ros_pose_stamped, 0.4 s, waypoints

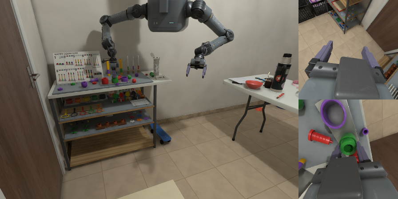R 236 -418 906, 0 0 -100, 85 53 0, 49. L 357 320 1023, 78 0 -62, 0 -100 0, 94. Base. Camera 1463 464 1326, -84 -36 -41, -40 92 0
right_pose: {position: {x: 0.2357, y: -0.4175, z: 0.9056}, orientation: {x: -0.483, y: -0.875, z: 0.001, w: 0.003}}
right_gripper: {position: 0.0487}
left_pose: {position: {x: 0.3570, y: 0.3202, z: 1.0235}, orientation: {x: -0.901, y: -0.001, z: -0.435, w: 0.000}}
left_gripper: {position: 0.0940}
base: {forward: 0.0000, left: 0.0000, turn_left: 0.000}

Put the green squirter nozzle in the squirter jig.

right_pose: {position: {x: 0.2364, y: -0.4178, z: 0.8940}, orientation: {x: -0.483, y: -0.875, z: 0.000, w: 0.001}}
right_gripper: {position: 0.0658}
left_pose: {position: {x: 0.3574, y: 0.3207, z: 1.0236}, orientation: {x: -0.901, y: 0.000, z: -0.435, w: 0.000}}
base: {forward: -0.0001, left: 0.0000, turn_left: 0.000}
